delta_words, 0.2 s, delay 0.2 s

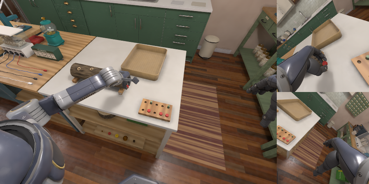R 349 306 207, 0 100 0, 27 0 96, 96, tips 15 -12 123, 21 106 124, 4 106 125, -13 107 122, -28 104 102. L -68 543 507, 6 99 11, -20 12 -97, 12, tips 15 -32 124, 24 -59 125, 6 -59 125, -10 -40 58, -21 -40 52. Camera 671, 0 76 64, 100 0 0

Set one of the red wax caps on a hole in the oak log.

R right 0 tipaway 0 L left 59 up 23 away 65 tipaway 4 ccw 14 tipright 3 close 12t501490497i499505499m500505498r500499499l500499499
